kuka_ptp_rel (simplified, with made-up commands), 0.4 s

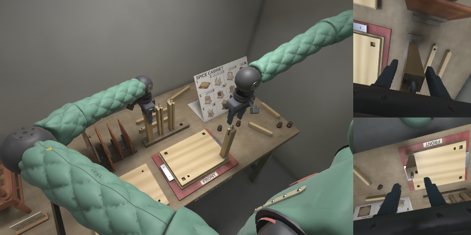R joints 114 51 -118 140 92 -73 85, 501 -173 339, 0 0 -100, 0 100 0, 48. L joints 91 33 -107 95 89 -73 -27, 811 100 213, 0 0 -100, 100 1 0, 56. Torso joints 738. Base. Camera 128 357 998, 57 -36 -74, -53 -85 1

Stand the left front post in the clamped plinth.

R: PTP_REL {A1 1.59, A2 2.01, A3 0.88, A4 -7.17, A5 4.15, A6 -2.33, A7 -9.61}
L: PTP_REL {A1 -0.09, A2 -0.11, A3 0.01, A4 -0.31, A5 0.20, A6 -0.13, A7 -0.25}
L: GRIP(16.2)
